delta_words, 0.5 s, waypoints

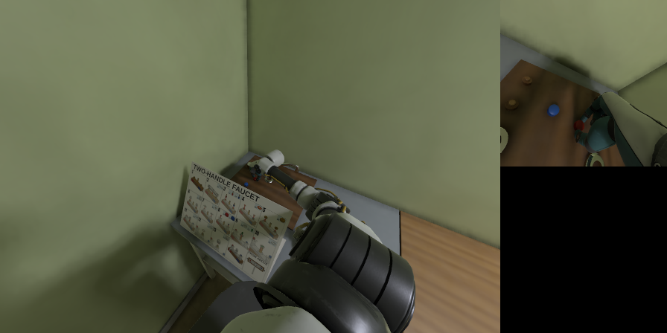R 29 666 641, 0 100 1, -61 -1 80, 7, tips 15 31 124, 15 63 125, 6 43 73, -10 41 65, -21 39 58. Base. Head -48 42. Camera 689, 0 67 74, 100 0 0

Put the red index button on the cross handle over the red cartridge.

R left 23 up 45 near 22 ccw 7 close 7t501509498i501491498m500500494r500500494l501501496 B500500500 E501500
